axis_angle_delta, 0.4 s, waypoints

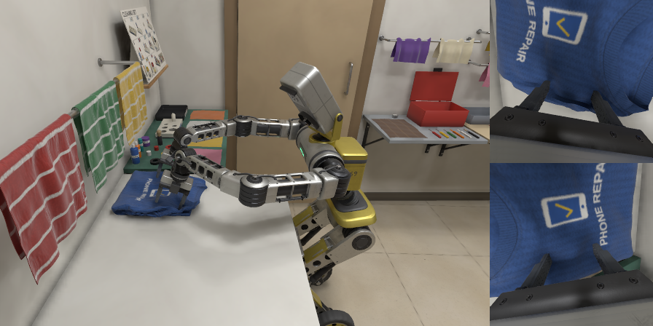R 663 -53 821, 37 -1 -93, 93 -2 37, 79. L 634 122 820, 37 -1 -93, -93 2 -37, 79. Base. Camera 414 1110 1526, -6 -88 -48, -100 5 2

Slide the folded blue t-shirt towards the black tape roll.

right position: -0.7 0.0 4.0; rotation: -0.01 -1.00 0.01 3.8; gripper: 6.7
left position: -0.5 0.0 4.1; rotation: -0.04 -1.00 0.00 3.8; gripper: 6.4
base: 0.0 0.0 0.0
